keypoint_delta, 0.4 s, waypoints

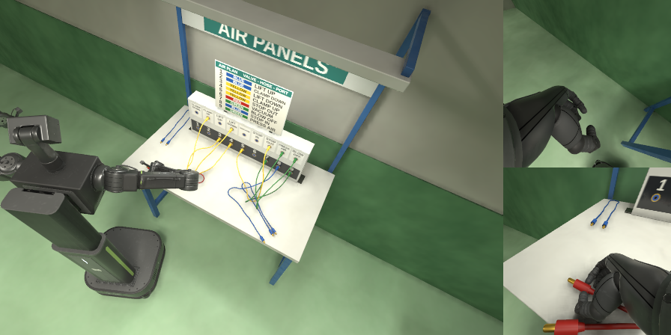R -478 1411 948, -58 81 4, 33 19 92, 8, tips 14 23 91, 15 50 92, 5 37 62, -8 34 56, -18 33 50. L -1022 1167 992, 62 78 4, 57 -42 -70, 14, tips 14 -21 90, 14 -58 91, 5 -37 62, -8 -34 56, -18 -33 50. Base. Camera 2212, 8 81 58, 99 -10 0

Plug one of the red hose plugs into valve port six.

R501502499500500505497499497t500499500i500494500m500500500r500500500l500500500 L501499500503499496497503502t500501501i500499500m500500500r500500500l500500500 B500500500
